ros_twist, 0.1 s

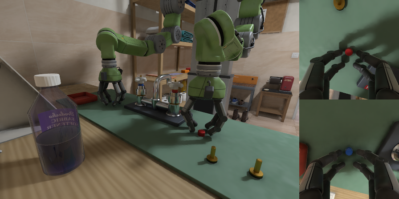R 552 -192 28, 0 0 -100, -36 93 0, 33, tips 18 -24 146, 18 25 146, -18 18 146, -18 -18 146. L 523 199 27, 0 0 -100, 37 -93 0, 33, tips 18 24 146, 18 -24 146, -18 -18 146, -18 18 146. Base. Camera 911 328 228, -73 -62 -30, -65 76 0

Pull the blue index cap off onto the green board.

right_twist: {linear: {x: 0.006, y: -0.006, z: 0.184}, angular: {x: -0.07, y: -0.03, z: -0.26}}
right_gripper: {position: 0.031}
right_thumb: {thumb_x: 0.000, thumb_y: 0.022, thumb_z: -0.008}
right_index: {index_x: 0.000, index_y: -0.022, index_z: -0.008}
right_middle: {middle_x: 0.000, middle_y: 0.000, middle_z: 0.000}
right_ring: {ring_x: 0.000, ring_y: 0.000, ring_z: 0.000}
left_twist: {linear: {x: 0.002, y: -0.003, z: 0.169}, angular: {x: 0.00, y: 0.01, z: -0.26}}
left_gripper: {position: 0.032}
left_thumb: {thumb_x: 0.000, thumb_y: -0.031, thumb_z: 0.002}
left_index: {index_x: 0.000, index_y: 0.042, index_z: 0.003}
left_middle: {middle_x: 0.000, middle_y: 0.010, middle_z: 0.003}
left_ring: {ring_x: 0.000, ring_y: 0.000, ring_z: 0.000}
cmd_vel: {linear: {x: 0.000, y: 0.000}, angular: {z: 0.00}}
